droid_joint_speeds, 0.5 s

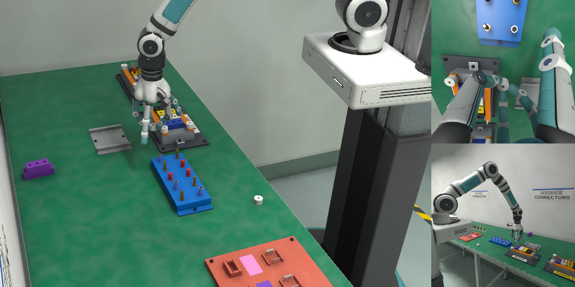R joints 13 48 98 1 34 29, 596 -119 90, 1 0 -100, 75 -67 0, 17, tips 0 -16 145, 100 -33 140, 10 14 146, -10 14 146, -94 -30 143. Torso joints 783. Base. Camera 797 1233 884, -23 -81 -53, -97 26 3

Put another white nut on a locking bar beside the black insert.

[0.25, -0.06, 0.08, 0.00, -0.02, -1.92, 0.99, 0.000, 0.000, 0.000, -0.011, 0.004, 0.007, 0.002, 0.000, 0.002, 0.000, 0.000, 0.000, 0.008, 0.003, 0.003, 0.000, 0.000, 0.000, 0.000]
